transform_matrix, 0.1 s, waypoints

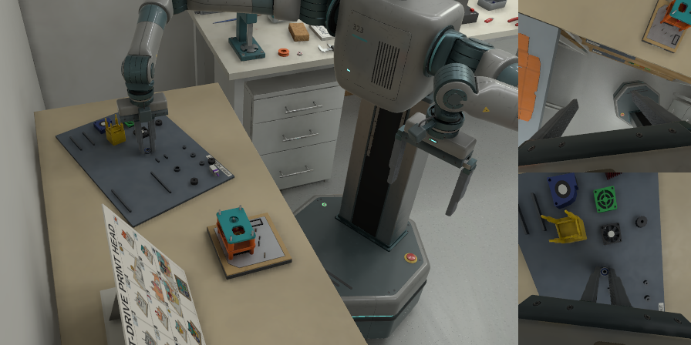R 597 -407 24, 0 -1 -100, -88 47 0, 20. L 454 346 251, 0 0 -100, 0 -100 0, 128. Base. Camera 1342 647 1043, -58 -49 -66, -67 74 4
right matrix: -0.469 -0.883 -0.004 0.597 -0.883 0.469 -0.007 -0.407 0.008 0.001 -1.000 0.024; gripper: 0.020
left matrix: 1.000 0.001 -0.003 0.454 0.001 -1.000 0.001 0.346 -0.003 -0.001 -1.000 0.251; gripper: 0.128
base: 0.000 0.000 0.000

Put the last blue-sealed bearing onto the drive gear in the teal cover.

right matrix: -0.468 -0.884 -0.001 0.607 -0.883 0.468 -0.006 -0.359 0.006 -0.002 -1.000 0.064; gripper: 0.000
left matrix: 1.000 0.001 -0.002 0.453 0.001 -1.000 0.001 0.347 -0.002 -0.001 -1.000 0.251
